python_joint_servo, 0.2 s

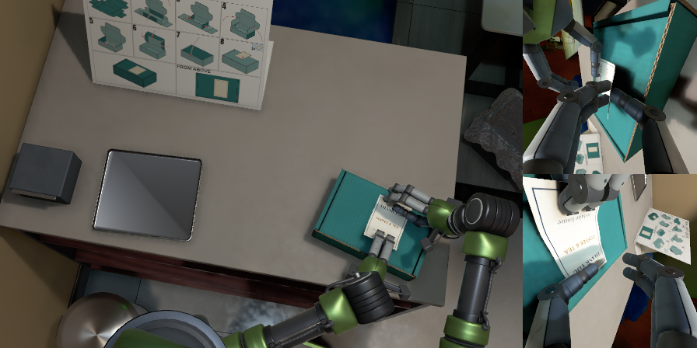R joints -6 8 94 17 -100 -66, 537 -32 108, 17 82 -55, 19 52 83, 34, tips 0 -25 145, 12 26 146, -12 26 146. L joints -47 -10 112 -11 -89 39, 447 -28 102, 84 -10 -54, -53 6 -84, 0, tips 0 8 145, 12 -6 147, -12 -6 147. Torso joints 698. Base. Camera 134 137 1365, 28 9 -96, 33 -94 0
right.servo_j([-0.097, 0.143, 1.643, 0.304, -1.740, -1.157])
right.gripper.move(0.034)
right.move_thumb(0.000, -0.025, 0.145)
right.move_index(0.012, 0.026, 0.146)
right.move_middle(-0.012, 0.026, 0.146)
left.servo_j([-0.817, -0.170, 1.961, -0.194, -1.551, 0.678])
left.gripper.move(0.000)
left.move_thumb(0.000, 0.008, 0.145)
left.move_index(0.012, -0.006, 0.147)
left.move_middle(-0.012, -0.006, 0.147)
torso.move(0.698)
base.move(0.000, 0.000, 0.000)

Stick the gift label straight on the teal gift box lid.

right.servo_j([-0.097, 0.143, 1.637, 0.303, -1.735, -1.158])
right.gripper.move(0.037)
right.move_thumb(0.000, -0.027, 0.145)
right.move_middle(-0.012, 0.027, 0.146)
left.servo_j([-0.816, -0.169, 1.960, -0.194, -1.552, 0.677])
left.move_thumb(0.000, 0.002, 0.143)
left.move_index(0.012, 0.000, 0.144)
left.move_middle(-0.012, 0.000, 0.144)
